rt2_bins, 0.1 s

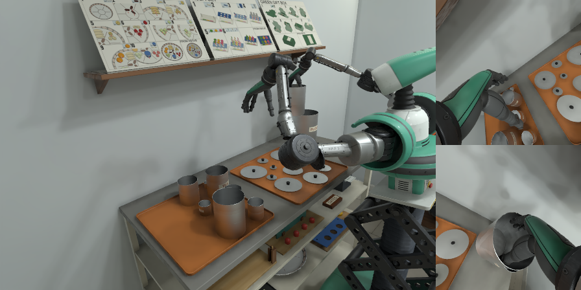R 642 -189 370, -12 1 -99, 99 -11 -12, 88, tips 10 9 127, 21 113 121, 3 111 127, -13 105 119, -19 34 62. L 446 342 394, 0 0 -100, -100 0 0, 96, tips 15 12 123, 21 -106 124, 4 -106 125, -13 -107 122, -28 -104 102. Base. Camera -230 1107 664, 73 -57 -37, -64 -76 -7

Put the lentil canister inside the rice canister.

0 128 118 129 128 128 124 0 128 128 128 128 128 128 128 128 128 128 128 128 128 128 128 128 128 128 128 128 128 0 128 128 128 128 128 128 128 128 128 128 128 128 128 128 128 128 128 128
